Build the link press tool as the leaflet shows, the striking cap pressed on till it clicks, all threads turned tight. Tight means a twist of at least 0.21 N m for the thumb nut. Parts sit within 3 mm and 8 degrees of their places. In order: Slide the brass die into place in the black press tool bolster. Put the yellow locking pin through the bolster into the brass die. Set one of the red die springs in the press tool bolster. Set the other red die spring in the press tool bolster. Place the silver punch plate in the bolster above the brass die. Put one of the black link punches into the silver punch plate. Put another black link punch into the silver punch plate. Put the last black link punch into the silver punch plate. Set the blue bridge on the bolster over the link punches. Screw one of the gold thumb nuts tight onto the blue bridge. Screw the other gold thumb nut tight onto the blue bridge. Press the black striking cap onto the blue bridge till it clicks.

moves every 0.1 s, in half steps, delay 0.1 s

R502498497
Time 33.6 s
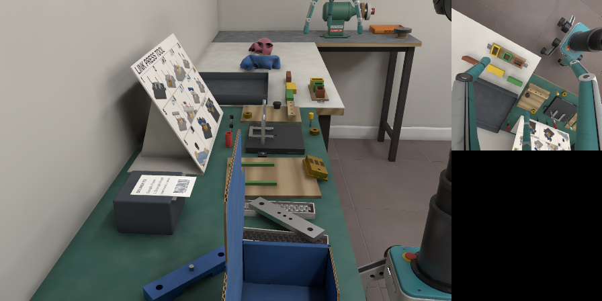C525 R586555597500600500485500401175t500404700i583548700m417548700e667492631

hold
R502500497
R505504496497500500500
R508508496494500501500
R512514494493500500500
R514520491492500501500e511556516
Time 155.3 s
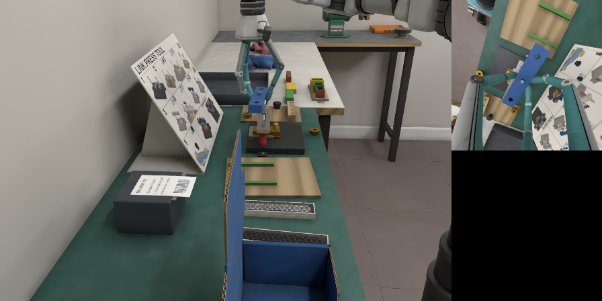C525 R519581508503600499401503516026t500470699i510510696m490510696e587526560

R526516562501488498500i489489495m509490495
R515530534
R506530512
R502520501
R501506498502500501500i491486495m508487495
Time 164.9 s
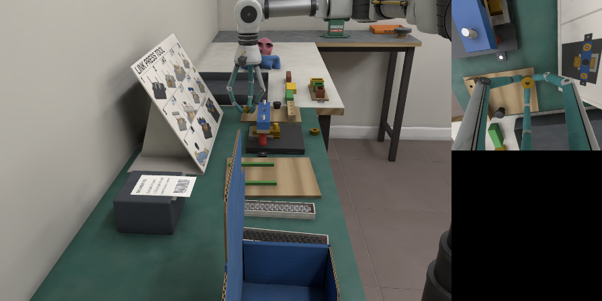C525 R516606555499600500426499567023t500484699i516510699m484510699e605532565

R528424436501456498500
R530430433500452500500
R530432430500452500500
R530434430498452499500e506482502
R530436430500450497500
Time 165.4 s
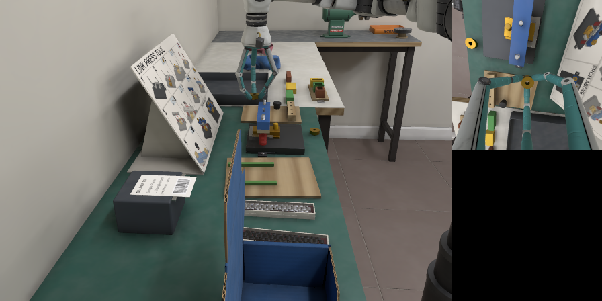C525 R521591541499600500408499539023t500484699i516510699m484510699e607528565

R528444436500454497500
R523460445500460500500
R518486459500472500500
R511512476
R504524488498494499500
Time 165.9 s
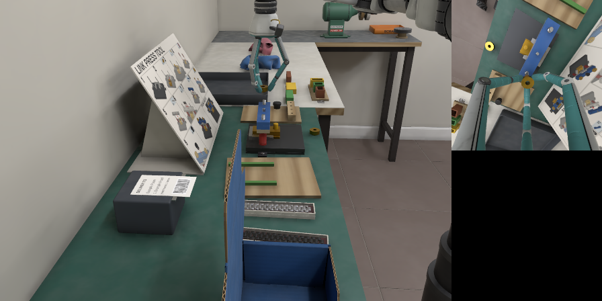C525 R526585531500600501401499514023t500484699i516510699m484510699e607527565

hold
R502508497
hold
hold
R501498498t500517494i476486489
R501498498
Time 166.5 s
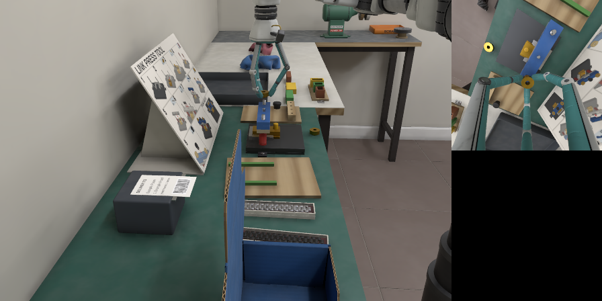C525 R526588531500600500401500513023t500484699i516510699m484510699e607527565

hold
hold
hold
R504500498500500503500
R507504498500500507500
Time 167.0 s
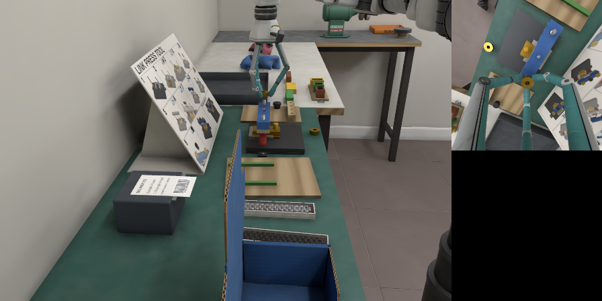C525 R526588531500600500401500513023t500484699i516510699m483510699e607527565

R507508498
R504510498
R502510497m526486489
R501510496
R502510497
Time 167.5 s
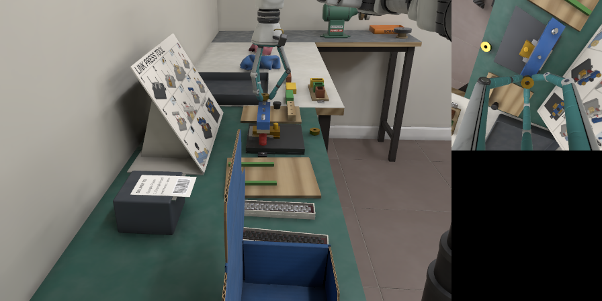C525 R526591531497600499401497513023t500484699i516510699m484510699e610528566

R502510497
hold
R501500498
hold
hold
R501498498500514500500
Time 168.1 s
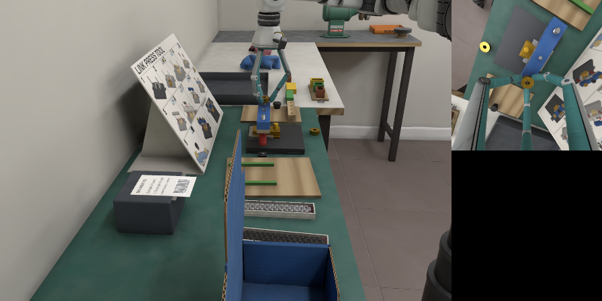C525 R526592531497600500401497513023t500484699i516510699m484510699e610528566

R501498498500534500500
R501498498500570500500
R501498498497602500500t500514496i479489491m521488491
R501500498497622500500t500511497i482491493m517489493
R501500498496630499500i481491493
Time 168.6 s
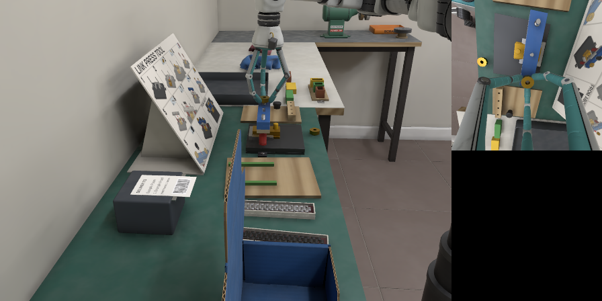C525 R526592531497600500421498561024t500483699i518509699m485511699e610528566

R501498498496634499500i480492493m516489494e504496501
R501498498496634499500t500514496i478491492m518488493
R501498498497634500500t500516495i475489490m521487491
R503500500497634500500t500518494i473488489m523486490
R503500500497634500500
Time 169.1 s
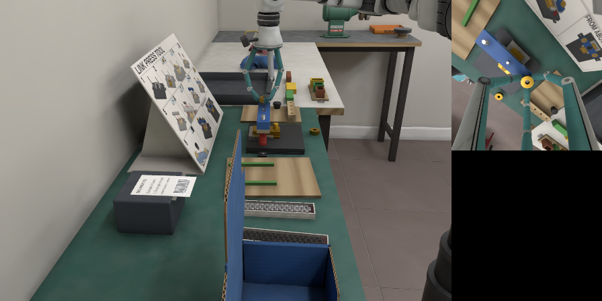C525 R526592531497600500505501600023t500483699i517509699m485510699e610528566

R503500500497634500500
R503498500496634499500
R503498500496634499500
R503500500496636499500e506496502
R504500498497636500500
